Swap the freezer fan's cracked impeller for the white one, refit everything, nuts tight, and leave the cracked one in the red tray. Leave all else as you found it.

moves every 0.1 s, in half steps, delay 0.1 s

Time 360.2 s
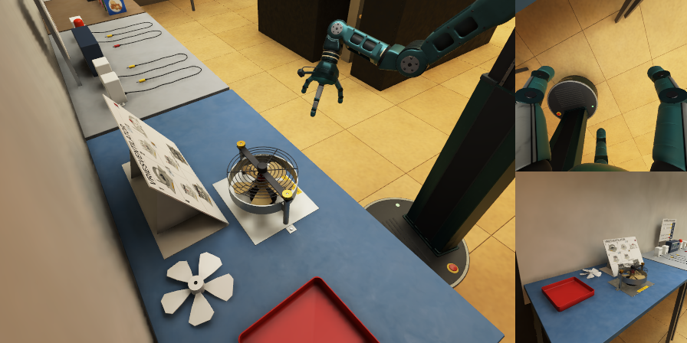C547 R551662499491600504539500592148t500416653i573542653m427542653e614610472

hold
R500494500
R500480500e500482500
R500462500e500464500
R500450500e500454500
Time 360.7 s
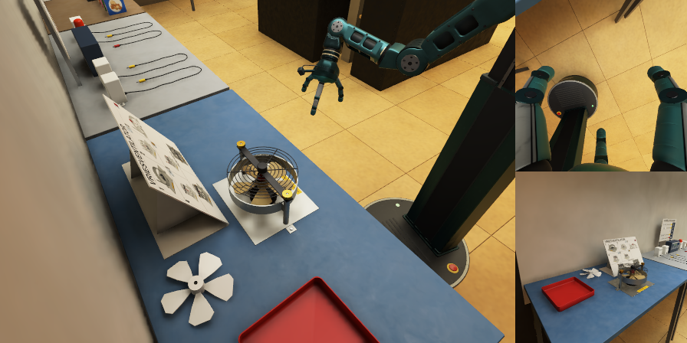C547 R551659499491600504539500592148t500416653i573542653m427542653e614609472

R502448499e500456500
R500452500e500456500
R500458500e500456500
R500468500e500456500
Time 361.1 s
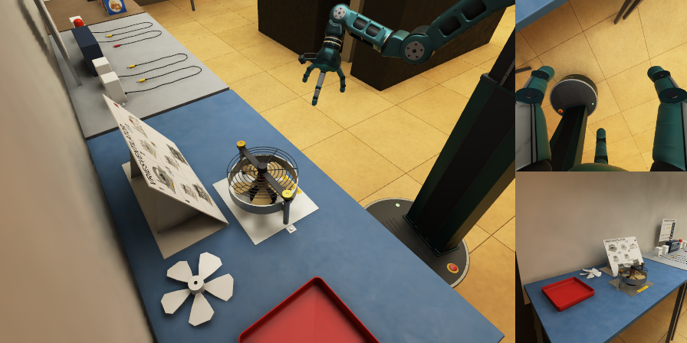C547 R551649499491600504539500592148t500416653i573542653m427542653e614600472

R500484500e502470499
hold
hold
hold
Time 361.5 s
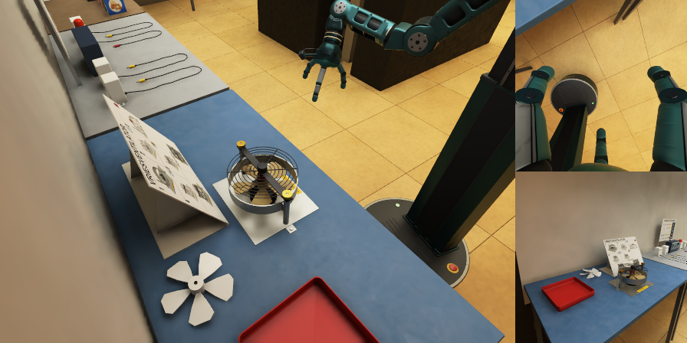C547 R551646499491600504539500592148t500416653i573542653m427542653e614593472

hold
R494486483499500503500
R488474464499500507500
R483462444496498511500
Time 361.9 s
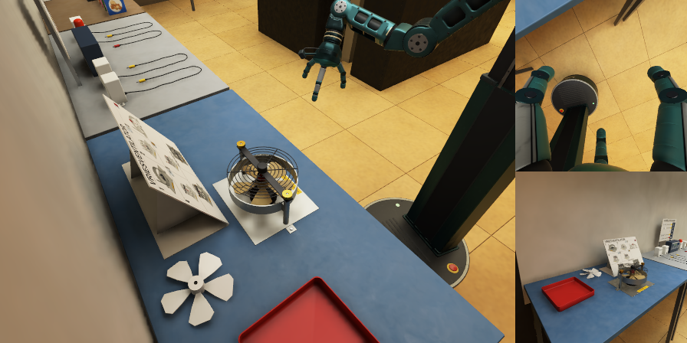C547 R550645497490599503539501592148t500416653i573542653m427542653e614594471

R479456430494498511500
R475448421493500514500
R473444411494500516500t500503500i498499500m502499500
R470444406493498519500t500508500i493496500m507496500
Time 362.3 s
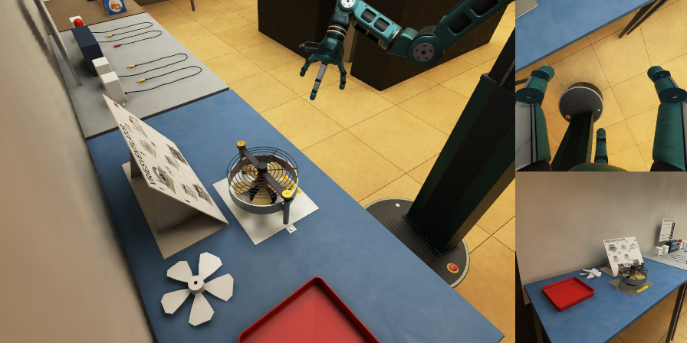C547 R545635482481598500538508592148t500416653i573542653m427542653e616597465

R469448402493498519500t500512500i490494500m510494500
R468456400493498519500t500510500i490494500m510494500
R467464399491498519500t500508500i491495500m509495500
R467470394491498519500t500505500i491495500m509495500
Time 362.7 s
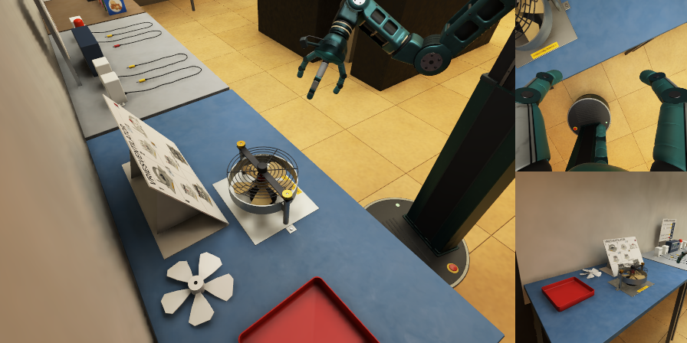C547 R539625462468595495535516592126t500428653i562536653m438536653e617600457

R467472394491498519500t500505500i491495500m509495500
R467474394492498521500t500506500i491495500m509495500
R466474397492498521500t500507500i491495500m509495500
R466476397492498521500t500508500i490494500m510494500
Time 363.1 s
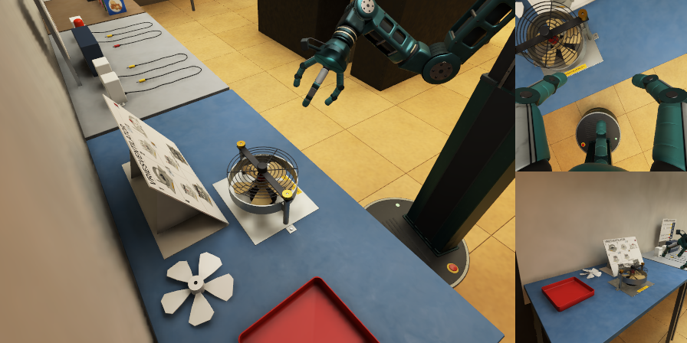C547 R532619440456589490531526591106t500435653i551530653m449530653e619602449

R465474395492498521500t500508500i490494500m510494500
R468476400491498519500t500508500i490494500m510494500
R470476406493498519500t500508500i490494500m510494500
R474480418494498516500t500508500i495497500m505497500
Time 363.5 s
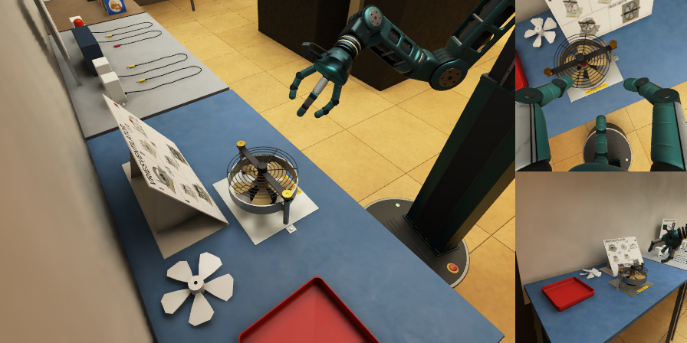C547 R525614418444582484526535590081t500445653i540523653m460523653e620603442

R478482427494498516500t500510500i495497500m505497500
R481486438495498513500t500512500
R485488452496500511500t500504499i493496498m507496498
R488490464497500508500t500517495i476486491m524486491
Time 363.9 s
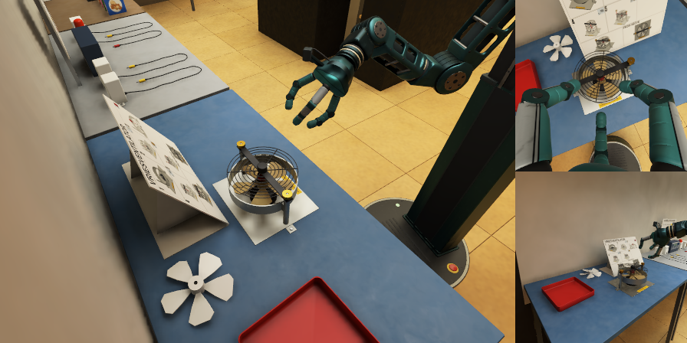C547 R520610404437575481521540589064t500458653i534520653m466520653e619603437

R493494475t500503500i500500499m500500499
R496496486499498503500t500514497i489494496m511494496
Rt500495502i512507504m487507504
Rt500496501
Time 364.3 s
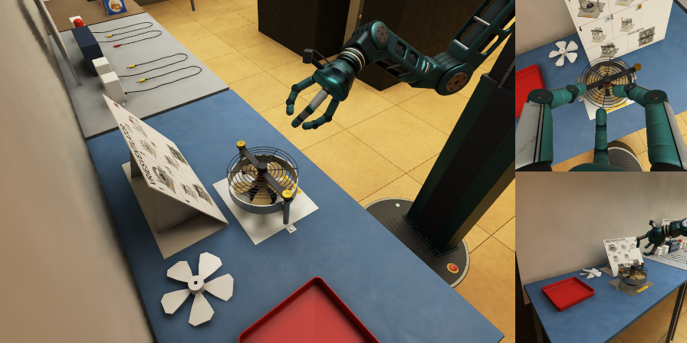C547 R518609399435573480520542589040t500468651i523513649m477513649e618602435

Ri510506503
B501500499
B508500493
B521500481
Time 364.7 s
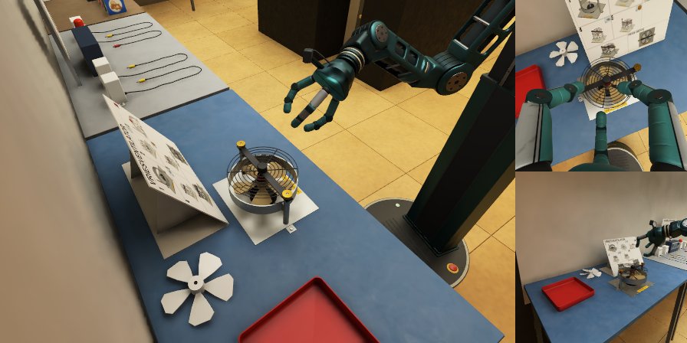C547 R518609399434573480520542589059t500462652i532519652m467519652e618602435

R496504500 B536499467
R487508501 B549498455
B558497448
B562497446
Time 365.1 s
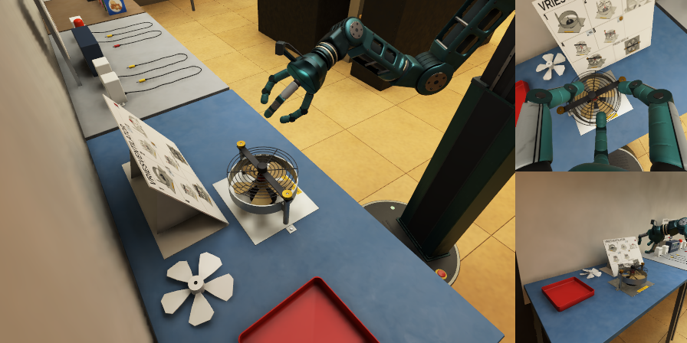C547 R500608411432573487529542586060t500462652i533519652m467519652e605603436

B561497446
B556497450
B547498457
B534499470
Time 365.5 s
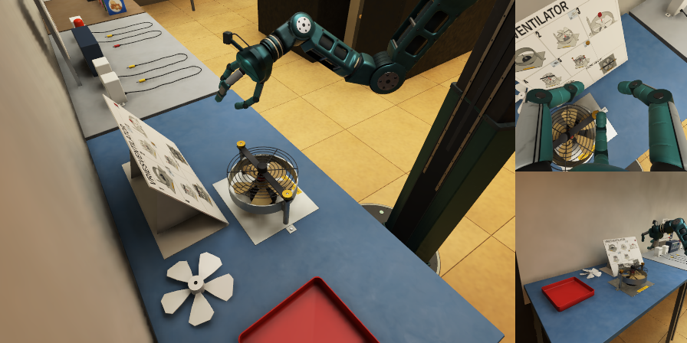C547 R471609431432573497542542581060t500462652i533519652m467519652e580602439

R506496499 B520499484
R506494495
R509494496
R510494498
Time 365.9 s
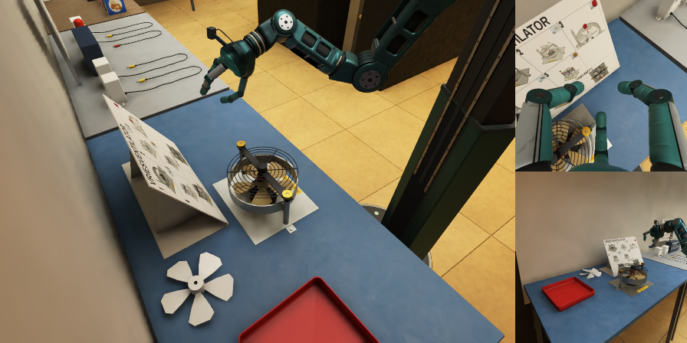C547 R463609437432573500545542579060t500462652i533519652m467519652e571602442

hold
hold
hold
hold
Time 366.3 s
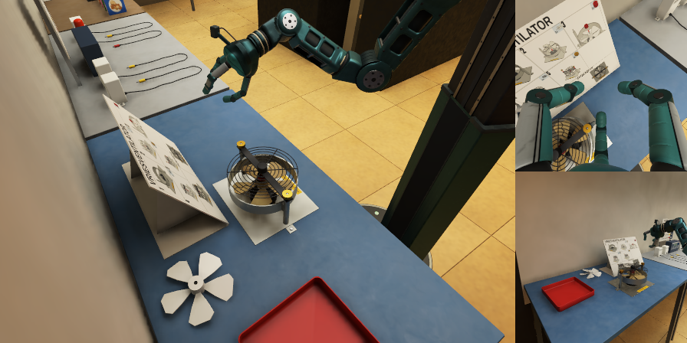C547 R465609436432573500545542579060t500462652i533519652m467519652e571603441

hold
hold
hold
R516506491495504498500t500502500i498499500m502499500
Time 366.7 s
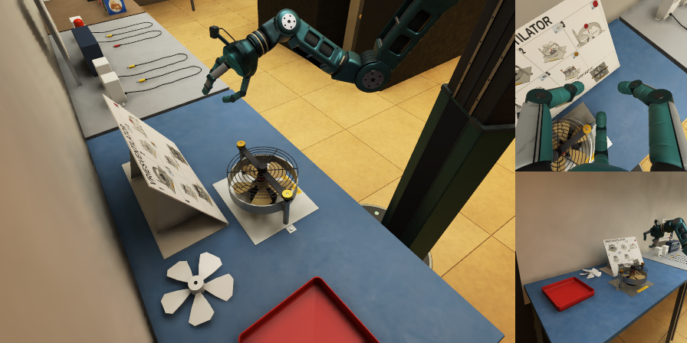C547 R465609436432573500545542579060t500462652i533519652m467519652e571603442

R531516481490508498500t500508500i493496500m507496500
R549524471483512497500t500503499i496497499m505497499
R561526466479514497500t500517495i479488492m521488492
R570528461478516495500t500502500i498499500m502499500
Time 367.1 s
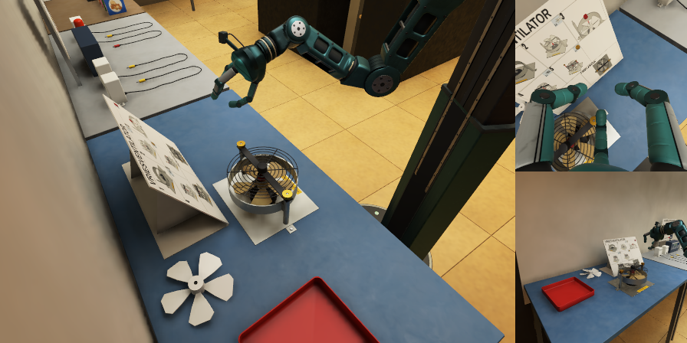C547 R472612432433574498550548572048t500467652i528516652m472516652e577605440

R572530461478516495500t500502502i499499502m501499502
R565530464478516495500t500502501i497498501m503498501
R554528469480514496500t500520492i475486487m525486487
R539526474485510496500t500504499i496498499m504498499
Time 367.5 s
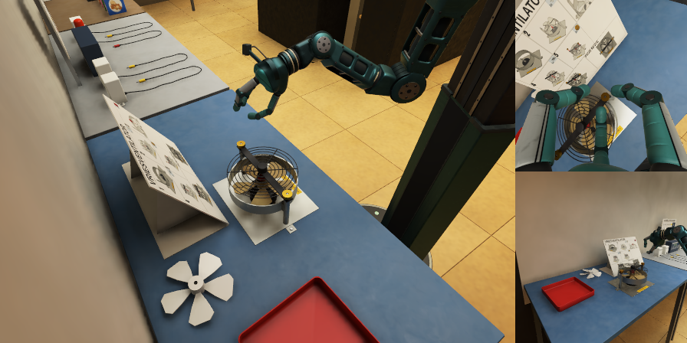C547 R486618425435576494560556558032t500474652i520512651m480512651e593609437

R524528480490508498500t500494502i509505503m492505503
R508526488
R496522495497502499500i510506504
Rt500498501
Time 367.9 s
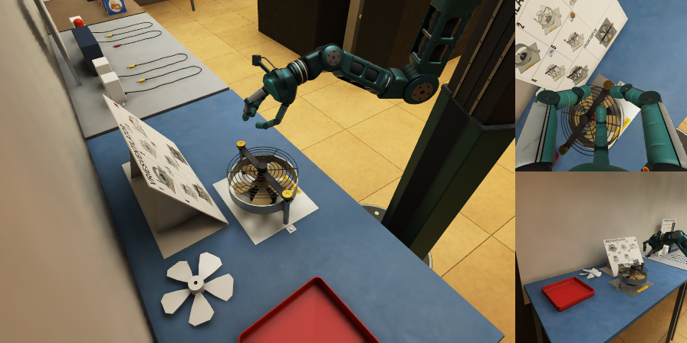C547 R490623421436576492563558551035t500473652i522513652m478513652e601610436

R496504502
hold
hold
hold
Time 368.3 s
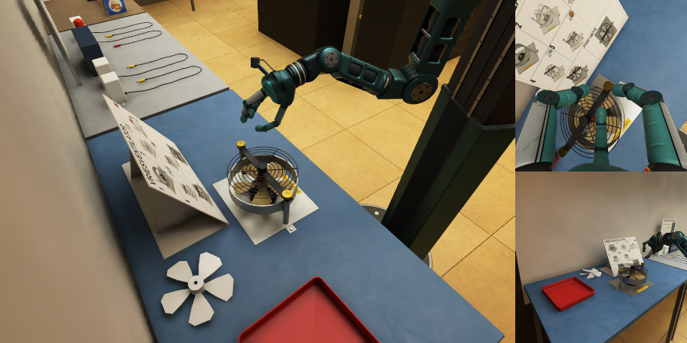C547 R490624421436577492563558551039t500472652i524514653m476514652e601610436

R497502499500502496500
R493506499501504487500
R486510498500506480500
R484514498500506476500
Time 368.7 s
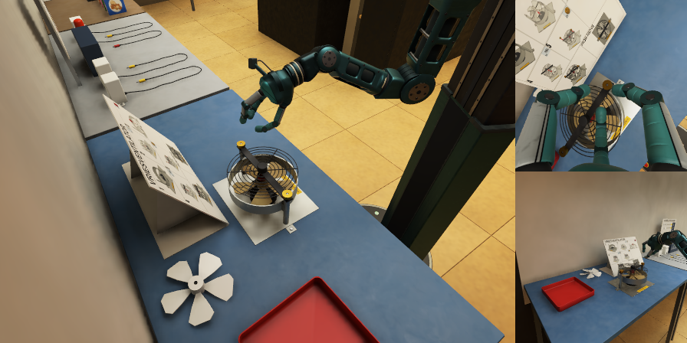C547 R489625421441580493568554550039t500472652i524514653m476514652e599609436

R482516499500508471500
R482518499500510467500
R482518499501512464500
R480518500501512464500
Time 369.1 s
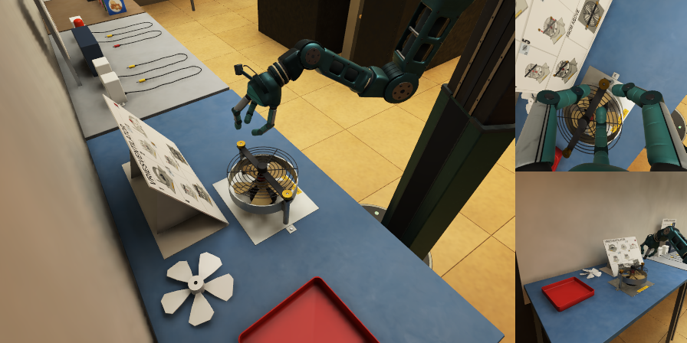C547 R486629421458591496580539545039t500472653i524514653m476514652e587608435

R480518500500512465500
R480520500500510467500
R482518499501510469500
R484516498500510471500
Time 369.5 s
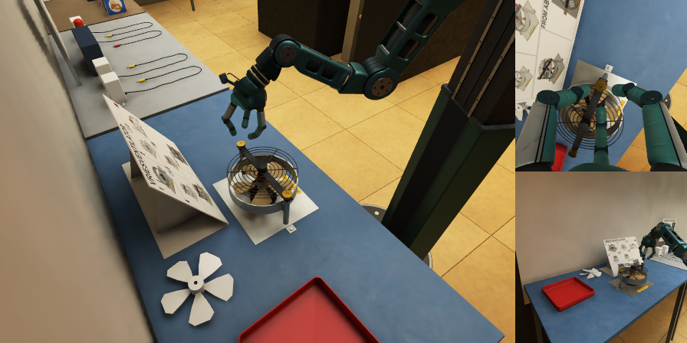C547 R483634421482598499591517539039t500472653i524514653m476514652e573603434

R487518499499508474500
R489524500499506478500t500502500i498499500m501499500
R492532501501504488500t500504499i495497498m504498499
R496538500502502495500t500502500i498499500m501499500
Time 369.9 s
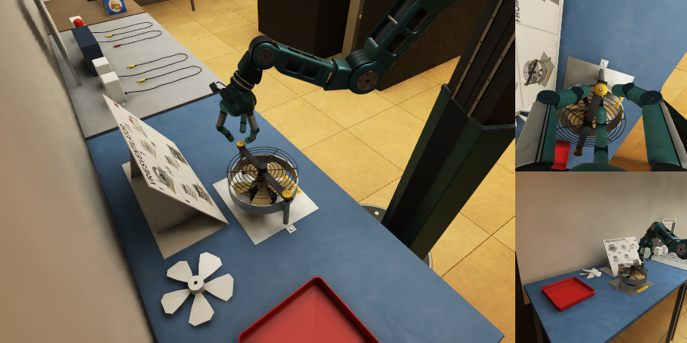C547 R480638421499600500594501533037t500473652i523514653m477513652e562598433

R500534500t500505500i496498500m503498500
R502524499m503498501
Rt500505500i496498500
R500504500t500505500i496498500m504498500
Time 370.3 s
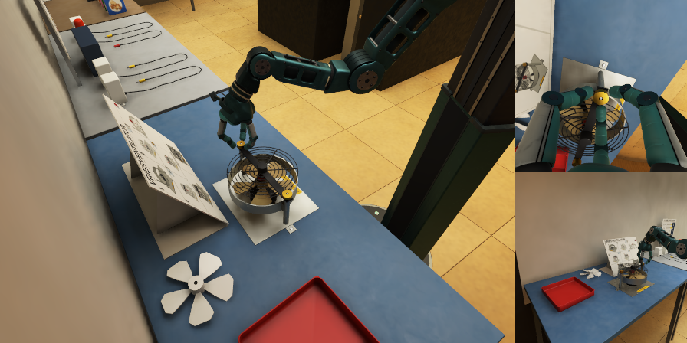C547 R480644421501600501594499533028t500478652i520511652m480512652e561598432

Rt500505500i496498500m505497500
Rt500505500i496498500
Rt500501500i499499500m501499500
Rt500505497i493496496m507496496
R500500500500492500500t500511494i486492492m514492492
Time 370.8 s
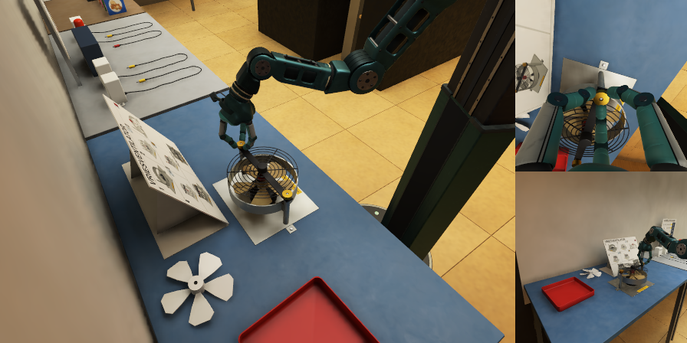C547 R480644421500600500594500533022t500482653i517510653m483510653e561598432

R500502500500454500500t500520489i476486484m524486484
R500500500500412500500t500525485i470482477m530482477
R502500499500388500500
R503498501499382498500i471483479
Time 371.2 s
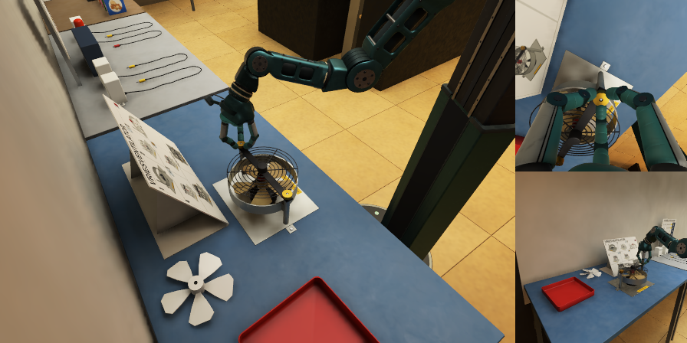C547 R480645421500600501580499560018t500483652i515509651m484509652e559597434

R503498501499382498500
R501498502499384498500
R501498502499384498500
R501498502499390498500t500518490i478487485m524486484
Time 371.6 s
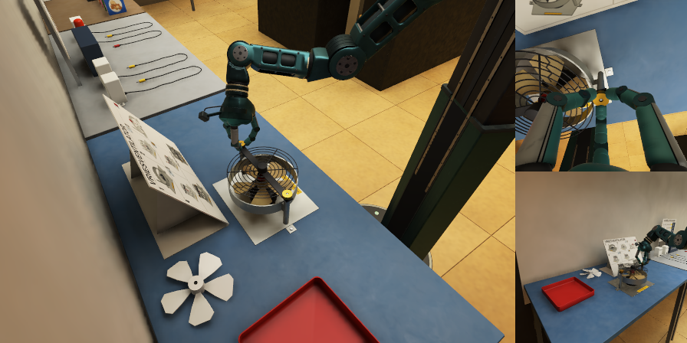C547 R480645421500600501510499600018t500483651i514508651m484509652e548588437

R503498501499428498500t500506497i492495496m509495496
R503498501500476500500t500499500i501500500m499500500
R501498502500540500500t500499500
R501500502500588500500t500499500i501501500m499501500
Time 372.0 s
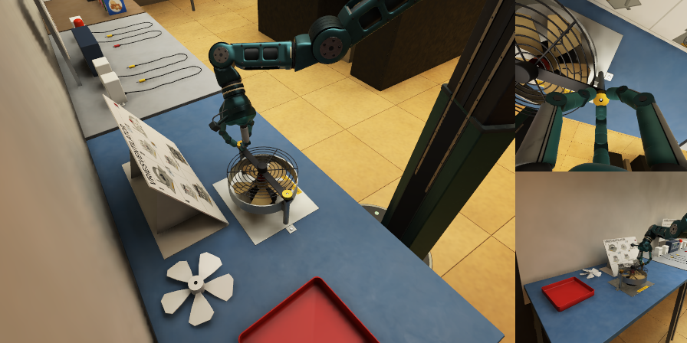C547 R480645421500600500459500591020t500482652i515509652m483510652e539578437

R503500501500612500500t500498500i501501500m499501500
R502500499500618500500t500496500i504502500m496502500
R500500500500618500500t500495500i505503500
R500500500501616502500t500499500i499499500m502499500
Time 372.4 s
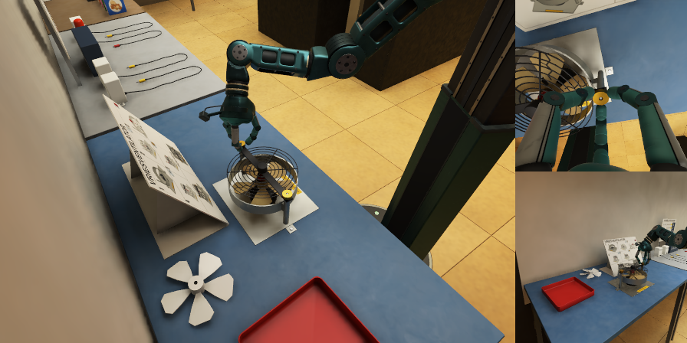C547 R480644421501600501528499596026t500478652i518510652m481511652e551590437

R502500499501616502500t500499500
R501500497499610503500t500499500
R499500498499572503500i497498500m504498500
R499500498501530502500i497498500m504498500
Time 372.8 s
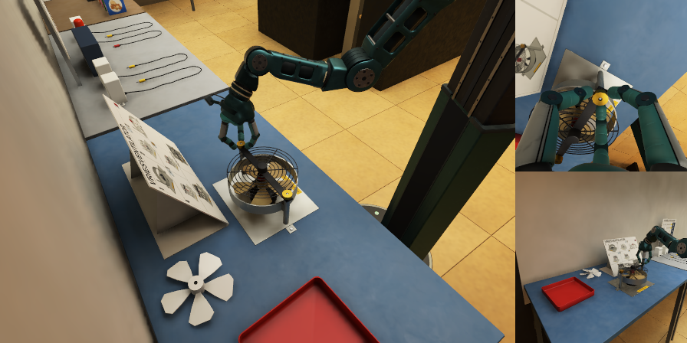C547 R480644421500600500589500545026t500476652i517510652m482510652e561597433

Ri501500500m502499500
Rt500509497i489494494m512493494
Rt500519492i477487486m523487485
Rt500525487i469482477m531482476
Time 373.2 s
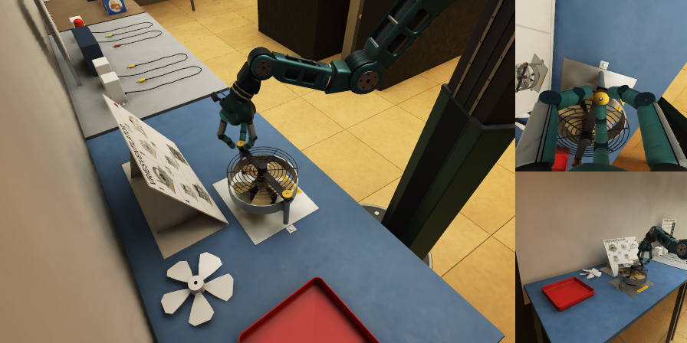C547 R480644421500600500595500533024t500476652i517510652m484509653e562598432

R497500499500492500500t500518491i473484481m528484480
R499498498500454500500t500514493i477487485m523487484
R499498498500412500500t500510495i481489488m520489487
R499500498499388498500t500509496i483490490m518490489
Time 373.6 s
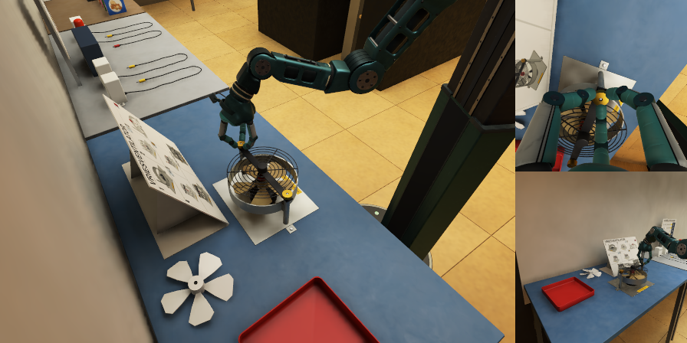C547 R480645421500600500590500544018t500482650i515509651m485509652e561598433

R500500500499384498500t500508496i484491491m516491490
R500498500500382500500t500507497i485492492m515492491
R499500498500382500500t500506497i486493492m514492492
R499500498500382500500i487493493
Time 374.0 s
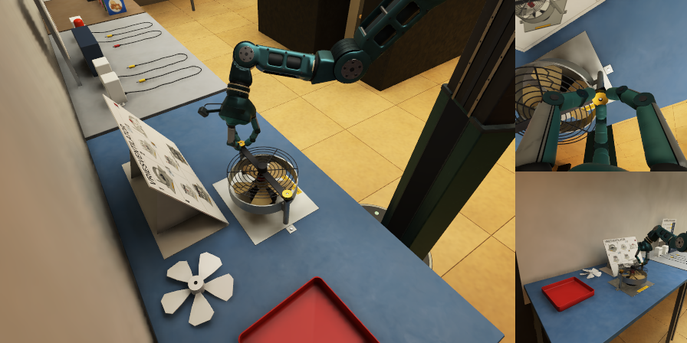C547 R480645421500600501530499595019t500481650i515509651m485509652e551591437

R502498499497390499500t500504498i490495495m511494495
R502498499497428499500t500502500i497498499m504498499
R502500499499478498500t500499500i501500500m499500500
R502500499502540499500t500499500
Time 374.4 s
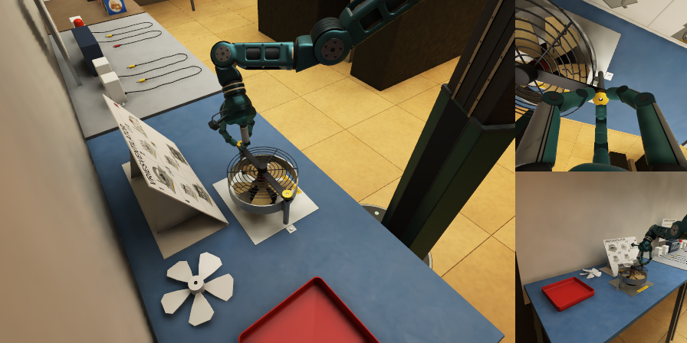C547 R480644421500600500460500592020t500481650i515509651m484509652e539578437

R502500499502588499500t500498500i501501500m499501500
R502500499500614500500t500498500i501501500
R500500500499620503500m499501499
R500500500499618503500t500501499
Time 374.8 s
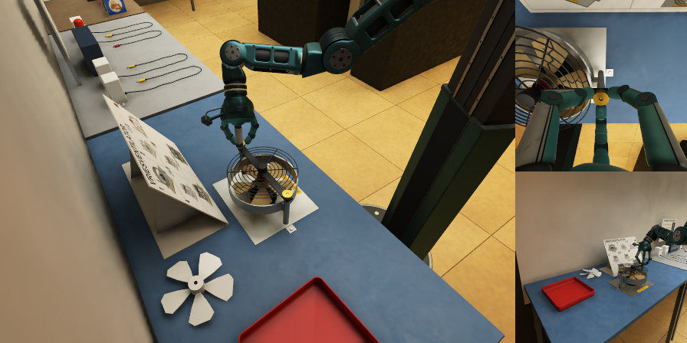C547 R480644421501600501507499600025t500479651i517510652m482510652e547587437

R500500500501618502500t500499502i499499501m502499501
R499500498501618502500t500501502i497498501m502499501
R499500498501610502500m503498501
R499498498499572503500t500504501i495497500m505497500
